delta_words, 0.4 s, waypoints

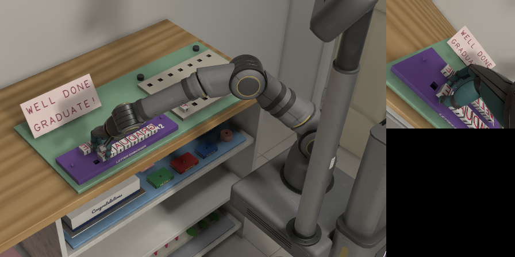R -216 1096 1139, 0 100 0, -69 0 73, 24, tips 13 20 105, 17 56 105, 4 57 105. Base. Camera 1146, 2 66 75, 100 -3 0

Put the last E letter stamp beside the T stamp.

R down 2 tipaway 0 close 14t500508498i500496499m500497499 B500500500
